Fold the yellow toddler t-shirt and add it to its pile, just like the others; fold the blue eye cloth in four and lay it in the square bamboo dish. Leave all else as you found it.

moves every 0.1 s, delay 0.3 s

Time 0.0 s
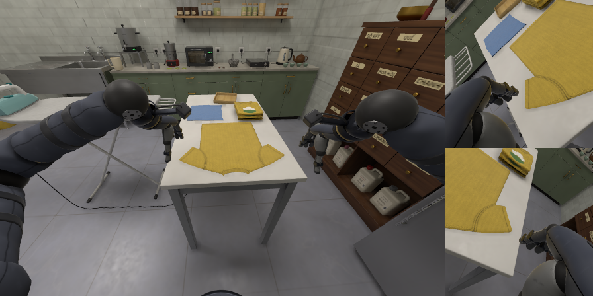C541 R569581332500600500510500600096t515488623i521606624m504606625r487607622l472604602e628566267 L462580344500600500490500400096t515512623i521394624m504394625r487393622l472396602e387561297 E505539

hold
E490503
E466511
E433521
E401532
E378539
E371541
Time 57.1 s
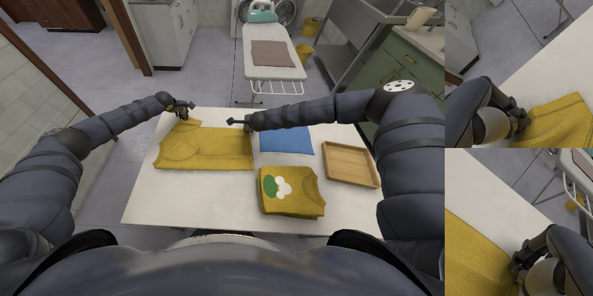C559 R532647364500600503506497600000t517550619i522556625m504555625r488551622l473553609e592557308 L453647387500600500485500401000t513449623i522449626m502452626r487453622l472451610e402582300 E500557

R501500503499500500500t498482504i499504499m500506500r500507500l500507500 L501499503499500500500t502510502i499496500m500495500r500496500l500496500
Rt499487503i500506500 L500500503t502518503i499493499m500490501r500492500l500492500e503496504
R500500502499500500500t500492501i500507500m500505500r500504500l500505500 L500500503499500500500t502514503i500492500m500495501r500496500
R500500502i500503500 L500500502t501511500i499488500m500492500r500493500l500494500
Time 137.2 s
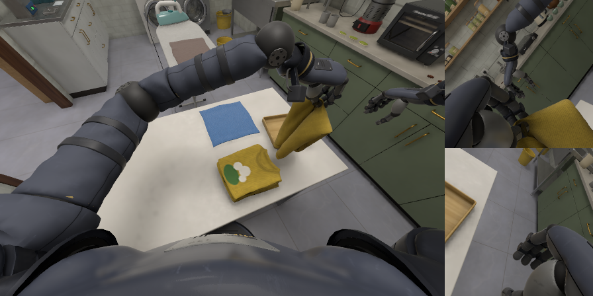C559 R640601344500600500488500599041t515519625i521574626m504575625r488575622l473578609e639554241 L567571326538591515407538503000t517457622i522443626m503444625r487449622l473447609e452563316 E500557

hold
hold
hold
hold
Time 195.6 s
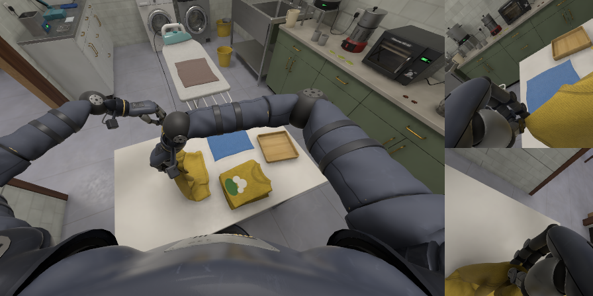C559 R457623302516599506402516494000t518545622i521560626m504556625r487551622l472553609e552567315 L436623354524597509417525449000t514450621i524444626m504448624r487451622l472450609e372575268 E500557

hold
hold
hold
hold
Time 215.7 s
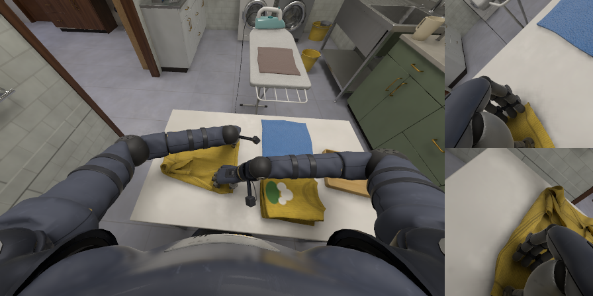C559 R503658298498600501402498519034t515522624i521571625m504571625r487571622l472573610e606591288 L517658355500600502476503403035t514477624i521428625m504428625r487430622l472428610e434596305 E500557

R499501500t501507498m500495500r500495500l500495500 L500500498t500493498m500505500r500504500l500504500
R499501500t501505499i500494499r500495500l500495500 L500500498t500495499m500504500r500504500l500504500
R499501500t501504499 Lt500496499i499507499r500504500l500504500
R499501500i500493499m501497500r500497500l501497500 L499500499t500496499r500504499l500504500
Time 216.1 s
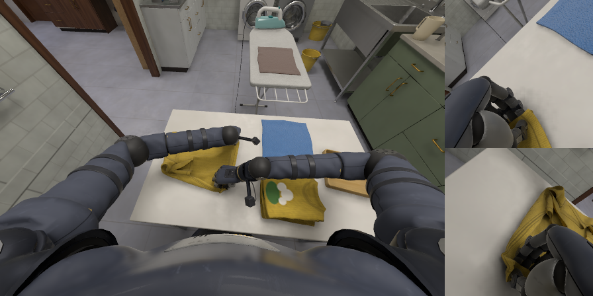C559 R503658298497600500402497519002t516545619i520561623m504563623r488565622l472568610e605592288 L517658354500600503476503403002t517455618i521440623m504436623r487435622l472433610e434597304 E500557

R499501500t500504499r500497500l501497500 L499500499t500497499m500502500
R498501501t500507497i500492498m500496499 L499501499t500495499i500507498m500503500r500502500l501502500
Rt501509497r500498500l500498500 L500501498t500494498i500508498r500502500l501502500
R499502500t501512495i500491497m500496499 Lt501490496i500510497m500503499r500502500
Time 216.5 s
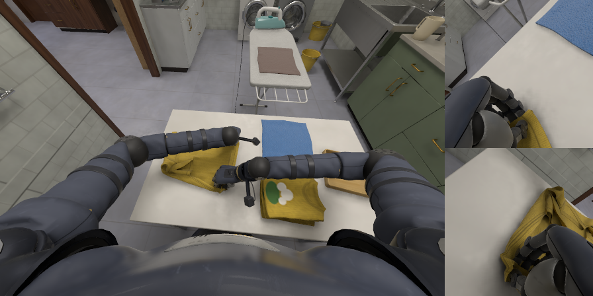C559 R502658298497600501402497519001t517544620i521560624m504560624r487560622l472562610e605592288 L517658353500600503476503403000t517455619i521440624m504439623r487440622l472438610e434597304 E500557

R499502500t501514494i499489496m500495499r500498500l500499500 L499501498t501489496i499511497m500504499r500502500l500502500
R499502501t501515493i499488496m500494498l500499500 Lt501486495i499512496m500505499r500502500
R499502501t502516493i499487496l500498500 L499501499t501484493i499514495r500502500l500502500
R499502501t502517493r500499500 L499501499t502483492i500515494m500506498r500503500l500502500
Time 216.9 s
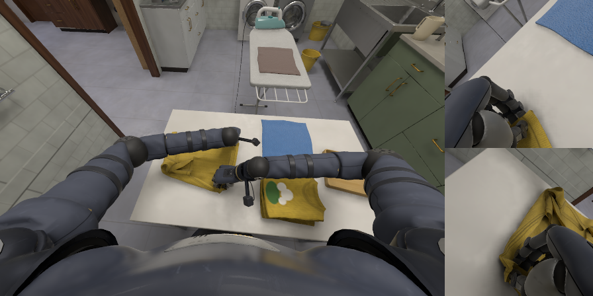C559 R502658298497600501402497519000t517544620i521559624m504559624r487558622l473559610e604592288 L517658353500600503476503403000t517455620i521441625m504441624r487442621l473441610e433597304 E500557

R499502501t502517492i500486495m501494498r500499500 L499501499t502483492i500516494l500502500
R499502501t502518492r500498500l500499500 L499502499
Ri500485495m501493498l500499500 Lt502482491i498517494m501506498r500501500l500502500
R499502500l500499500 Lr500501500
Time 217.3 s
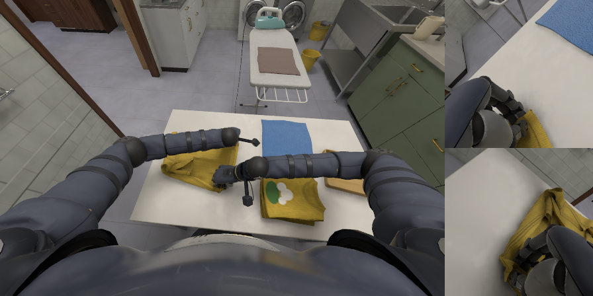C559 R501658298497600501402497519000t516544621i520559625m504558624r487556622l473558610e604593289 L516658352501600503476503403000t516454621i521441625m504443624r487445622l473443610e433597304 E500557

Rt501519491m500493497r500499500l500499500
R500503500i499484494m500493497r500498500l500498500 Li500518493r500501500
Lt502481490m500506497r500501500l500501500
Rt501520491m500492497
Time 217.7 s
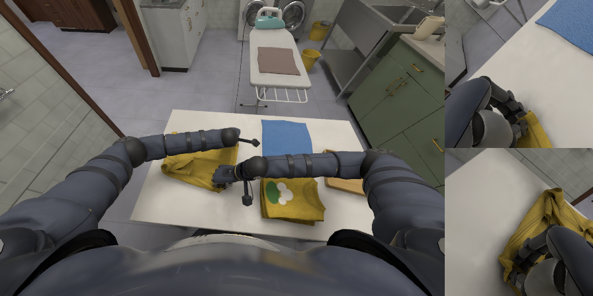C559 R500658298497600501402497519000t517544621i521559625m504557625r487554622l473556610e604593289 L516658352501600503476503403000t516454621i520441626m505444624r487447622l472445610e433597304 E500557

L500502500r500501500
hold
R500502500t501521490r500499500l500499500 L500501500
R500498500i498483493m501492496 L498497502
R499494501 L496493504
R497489502500500499500e497492508 L495488507499501500500
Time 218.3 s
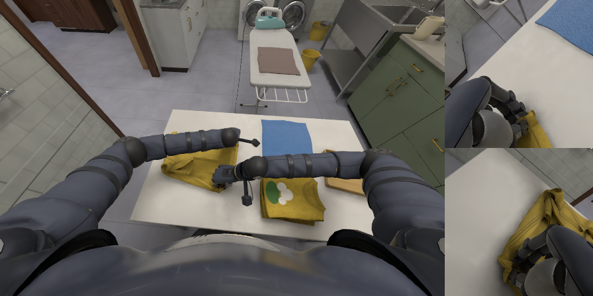C559 R500658298497600501402497519000t517544622i522558625m503557625r487553622l472554610e604593289 L516658352501600503476503403000t517454621i523442626m504445624r487448622l472446610e433597304 E500557

R496485502 L495485507
R496483503500500499500 L494484507499501500500e494488506
R496482503499500499500 L493483507499502500500e493487506
R495481503500500498500 L492482507e491487505
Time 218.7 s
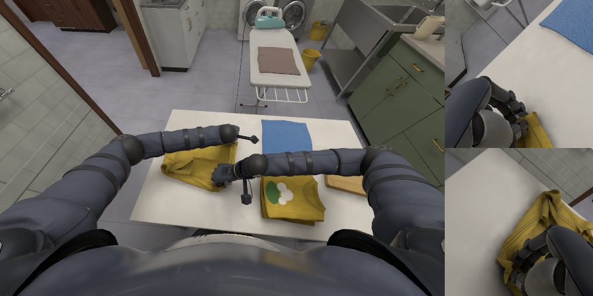C559 R500654299498600501402498519000t517544622i521559626m504557625r487552622l472554610e603591290 L515654353500600502475502403000t517454621i523442626m504445624r487448622l472446610e431596304 E500557

R494480502 L490480506499501500500
R492479502 L488480504498502500500
R490479502 L486479505
R488478502 L485478505499502500500
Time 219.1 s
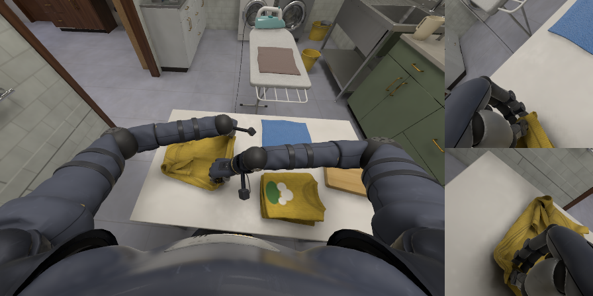C559 R498646300500600500402500519000t517544622i521559626m504557625r487552622l472554610e601587294 L512647356500600501473501404000t517454621i523442626m504445624r487448622l472446610e428591307 E500557

R487477503 L484477506499502501500
R486476504 L482477506499502501500
R484476504 L481476507499502500500
R483475504 L480476506498502500500
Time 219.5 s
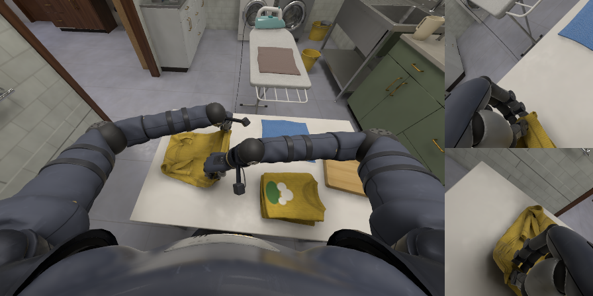C559 R494637301500600501402500519000t517544622i521559626m504557625r487552622l472554610e598584298 L506637358500600499470499404000t517454621i523442626m504445624r487448622l472446610e422586308 E500557

R482475504 L479475506498502500500
R482474504 L478475506499502500500e482483498
R482474505 L478473507499503500500e483482498
R481473505 L479473507e485482498
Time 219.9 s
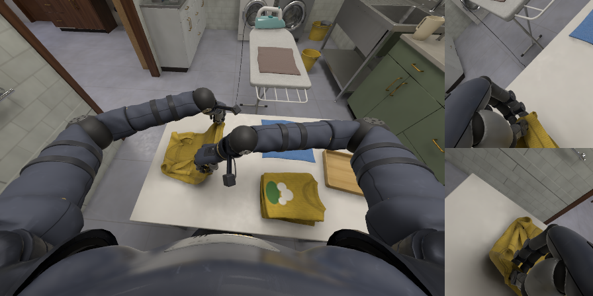C559 R487626303500600500402500519000t517544622i521559626m504557625r487552622l472554610e592580304 L497627361500600497468497405000t517454621i523442626m504445624r487448622l472446610e416580307 E500557

R481472504500500501500 L479473506498502501500
R482472503500500502500e483484509 L479472506
R482472503e483482509 L478471506499502502500
R482472503500500502500 L478471505499502502500
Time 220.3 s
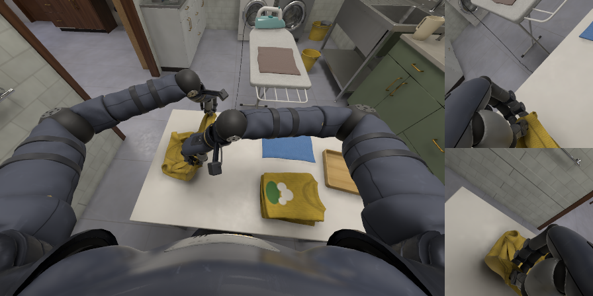C559 R479615305500600500402500519000t517544622i521559626m504557625r487552622l472554610e583574309 L488616364499600495465495407000t517454621i523442626m504445624r487448622l472446610e408572307 E500557

R481471503500500502500 L478471505499502502500
R481472503500500502500 L478471504499502502500
R480472503 L479471504499502502500
R481472502500500502500 L478471504
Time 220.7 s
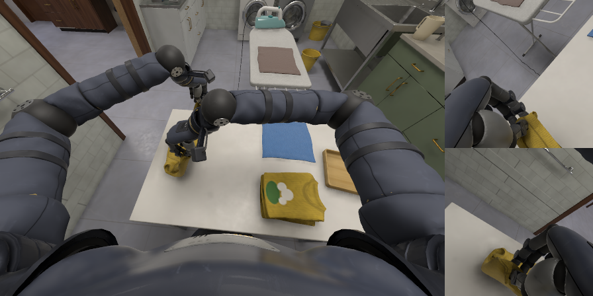C559 R471603306497600500402497519000t517544622i521559626m504557625r487552622l472554610e576566313 L479603366497600494462493408000t517454621i523442626m504445624r487448622l472446610e403565305 E500557

R481472502 L478471504499502501500
R481472502501500502500 L479471504499502502500
R480473502501500502500 L480471503499502502500
R481473502500500502500 L480472503499501502500
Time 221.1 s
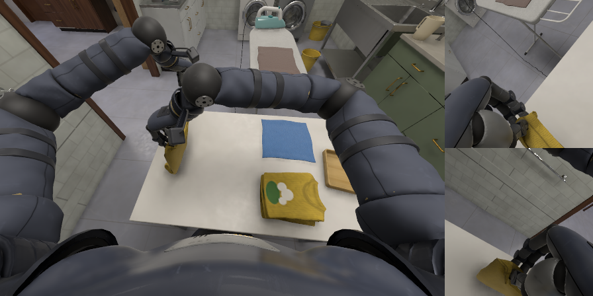C559 R462590308495600500402495519000t517544622i521559626m504557625r487552622l472554610e568560315 L469591368495600493460491409000t517454621i523442626m504445624r487448622l472446610e399559303 E500557

R482474502 L480472503499501502500
R482475502500500502500 L480472503499501502500e498483498
R482475502e483484499 L481473503499501502500e498483498
R483475502501500502500e484482498 L482474503499501502500e499485499
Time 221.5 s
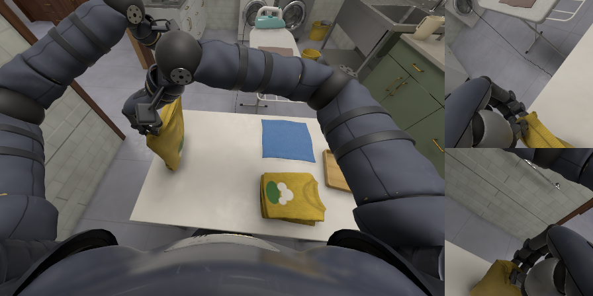C559 R454579309493600501402493519000t517544622i521559626m504557625r487552622l472554610e559554316 L460578370491599491458488410000t517454621i523442626m504445624r487448622l472446610e396554302 E500557

R483476502501500503500e488478498 L484474503499500502500
R484479501e489474496 L484476502499500502500
R484478501500500502500e491472495 L485476502500500502500
R485480501500500502500e491474494 L485477502500500502500
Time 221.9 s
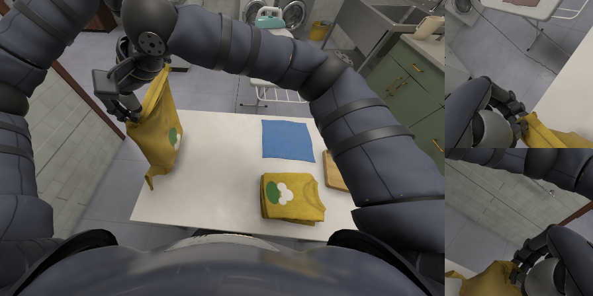C559 R446568310490600501402490518000t517544622i521559626m504557625r487552622l472554610e551547316 L452567371489599490457486411000t517454621i523442626m504445624r487448622l472446610e395547301 E500557

R485480502500500503500e492473493 L486477502500500502500
R486481501e492474492 L487479502499500502500
R488482501500501502500e492477492 L488480502499500502500
R488484501e492479492 L489482501500500502500
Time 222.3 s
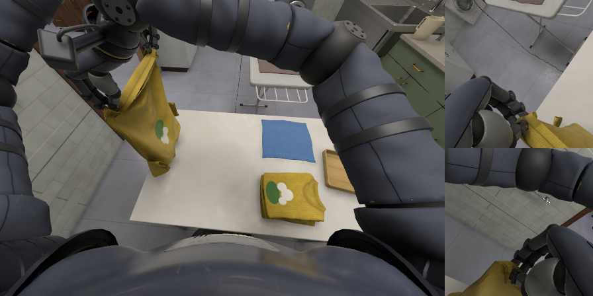C559 R439559311487599501403487518000t517544622i521559626m504557625r487552622l472554610e547536314 L445557372486598489458484411000t517454621i523442626m504445624r487448622l472446610e396542301 E500557

R489485501501500502500e492480492 L489483501500500502500
R490486500e494480491 L490484501
R491488500500500501500e494483491 L492486501500501501500
R492489500500500501500e494487493 L493488501500501502500
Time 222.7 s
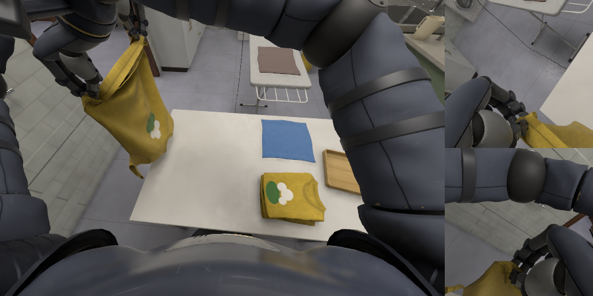C559 R433552311485599501403485519000t517544622i521559626m504557625r487552622l472554610e543526310 L439549373484598489458483411000t517454621i523442626m504445624r487448622l472446610e397537301 E500557

R494491501500500501500e495489494 L494489501
R497495500500500501500 L497494500
R499498500
hold
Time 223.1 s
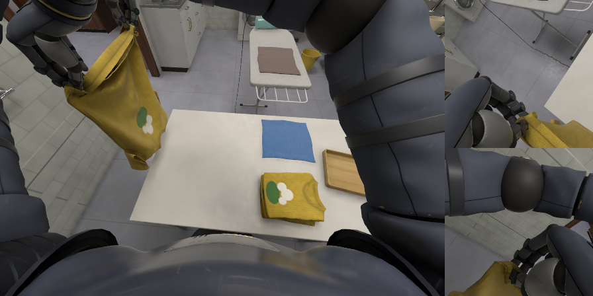C559 R430547312484599502403484519000t517544622i521559626m504557625r487552622l472554610e540519307 L436543373482598488458482411000t517454621i523442626m504445624r487448622l472446610e399534301 E500557

hold
hold
hold
hold
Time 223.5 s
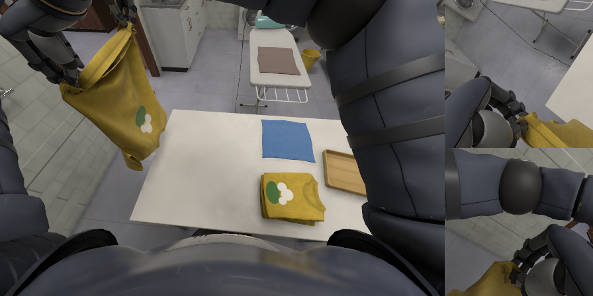C559 R429546312483599502403483519000t517544622i521559626m504557625r487552622l472554610e539517306 L435542373481598488458481411000t517454621i523442626m504445624r487448622l472446610e399533301 E500557

hold
hold
hold
hold
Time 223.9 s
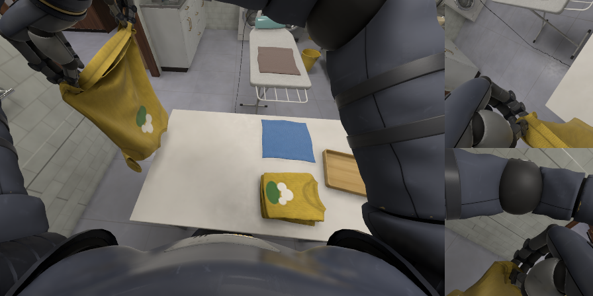C559 R429546312483599502403483519000t517544622i521559626m504557625r487552622l472554610e539517306 L435542373481598488458481411000t517454621i523442626m504445624r487448622l472446610e399533301 E500557

hold
hold
hold
hold
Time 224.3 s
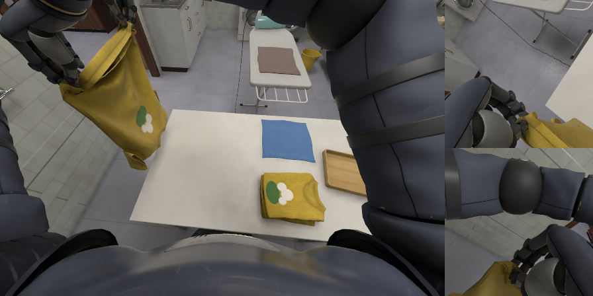C559 R429546312483599502403483519000t517544622i521559626m504557625r487552622l472554610e539517306 L435542373481598488458481411000t517454621i523442626m504445624r487448622l472446610e399533301 E500557

hold
hold
hold
hold
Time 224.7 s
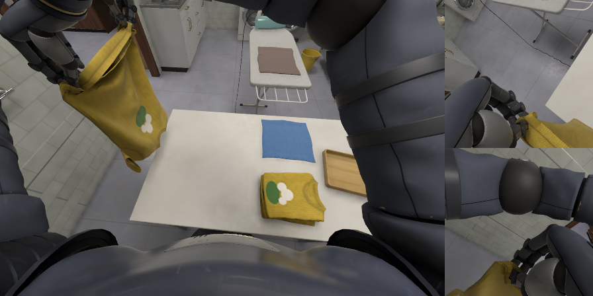C559 R429546312483599502403483519000t517544622i521559626m504557625r487552622l472554610e539517306 L435542373481598488458481411000t517454621i523442626m504445624r487448622l472446610e399533301 E500557

hold
hold
R497502495 L497502496
R494503490e496493495 L494504491
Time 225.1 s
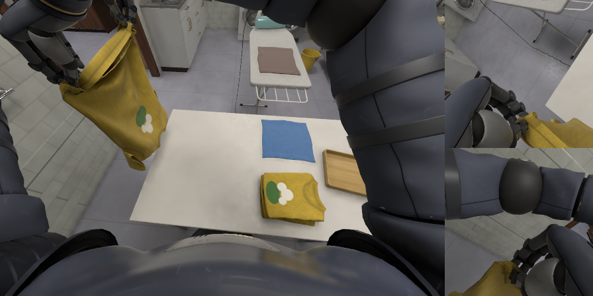C559 R429546312483599502403483519000t517544622i521559626m504557625r487552622l472554610e539517306 L435542373481598488458481411000t517454621i523442626m504445624r487448622l472446610e399533301 E500557

R492505487e495487492 L492506488
R492505487e496485491 L492507487
R494507487e496490493 L494508488
R496509489e496495496 L496510489
R497510492 L497511492
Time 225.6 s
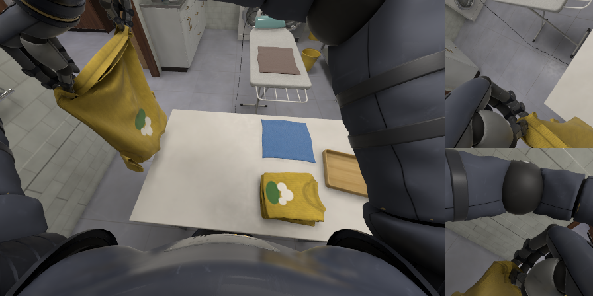C559 R427547309483599502403483519000t517544622i521559626m504557625r487552622l472554610e538514304 L433544370481598489458481411000t517454621i523442626m504445624r487448622l472446610e395534298 E500557

R499511495 L499513495
R503514496 L502515497
R507516497 L507517497
R512518497 L511519497
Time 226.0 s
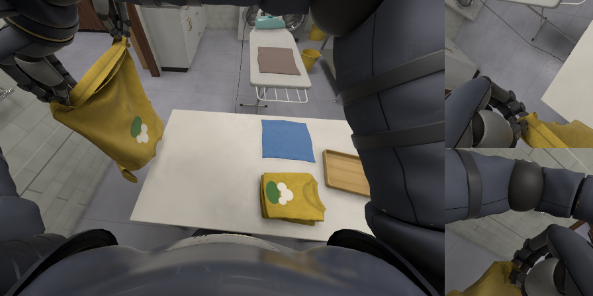C559 R424551304483599502403483519000t517544622i521559626m504557625r487552622l472554610e536512302 L431548365481598489458482411000t517454621i523442626m504445624r487448622l472446610e390538295 E500557

R514519497 L514519497
R516518498 L516518498
R516517499 L517517499
R518516500 L519517500
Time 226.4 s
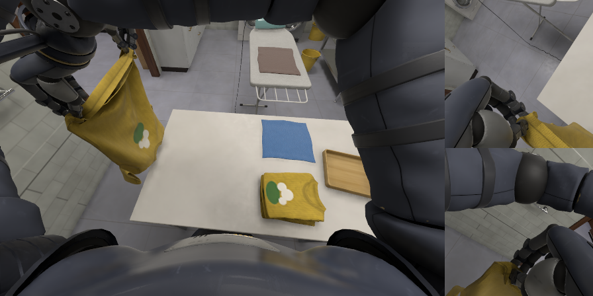C559 R427558303483599502403483519000t517544622i521559626m504557625r487552622l472554610e539513304 L433555364481598489458482411000t517454621i523442626m504445624r487448622l472446610e388542294 E500557

R520517502e518512509 L520517502
R521517503 L522517503501500500500
R522517504 L524517504
R523517504 L524517503
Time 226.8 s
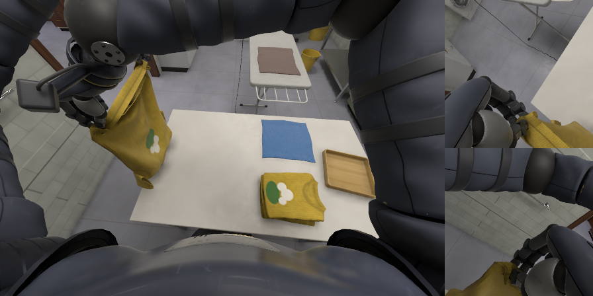C559 R434566302483598502403483519000t517544622i521559626m504557625r487552622l472554610e545514306 L440563363481598488458481411000t517454621i523442626m504445624r487448622l472446610e389545296 E500557

R523517503 L523518502501500499500
R522518502500500499500 L523518503e510505508
R522519502e518506502 L523519503500501499500e510505508
R522520503e518505502 L523519504500501499500e511506508
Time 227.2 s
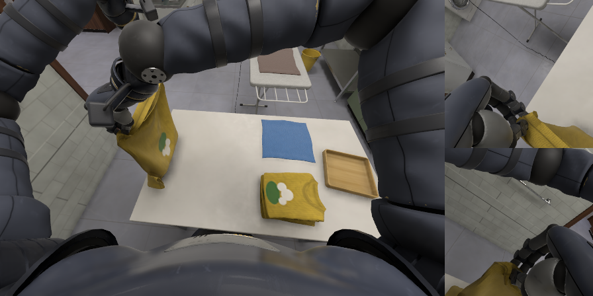C559 R443573304483598502403483519000t517544622i521559626m504557625r487552622l472554610e554518308 L450571365481598489458482411000t517454621i523442626m504445624r487448622l472446610e393548299 E500557

R523519504500500499500 L524521504
R524521503499500498500 L524522503501501499500
R523520503 L524521503
R523521502500500499500 L524520503501501498500
